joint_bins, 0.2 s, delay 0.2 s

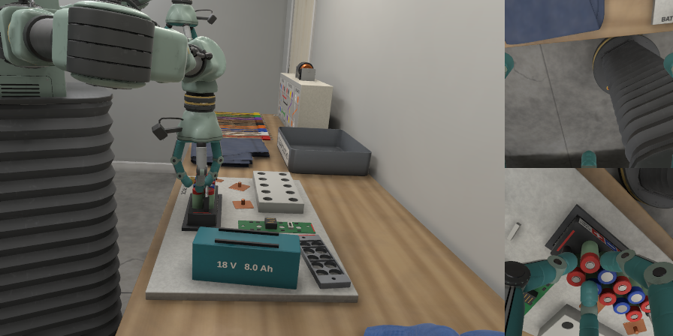R joints 92 80 -98 134 -127 103 126, 324 -369 105, 0 0 -100, 25 97 0, 27, tips 0 -21 146, 19 10 147, -18 11 147. L joints 114 28 -87 102 -109 123 -56, 440 103 330, 0 0 -100, 0 -100 0, 142, tips 0 82 147, 71 -41 147, -71 -41 147. Torso joints 396. Base. Camera 60 -1074 379, 46 83 -30, 88 -47 6

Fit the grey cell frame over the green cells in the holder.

135 133 129 105 129 137 110 147 128 120 127 135 132 128 121 133 128 128 128 128 128 128 128 128 255 128 128 128 128 128 128 128 128 128 128 128 128 128
